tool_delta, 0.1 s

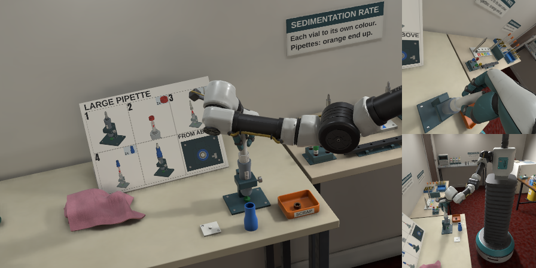R 32 901 1502, 0 100 0, 63 0 78, 12, tips 13 32 125, 24 60 126, 6 58 125, -10 43 56, -22 42 51. Base. Camera 1910, -5 50 87, 100 10 0

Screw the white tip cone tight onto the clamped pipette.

R502498499500500522488t502507498i500496499m500497499r500500500l501499500 B500500500
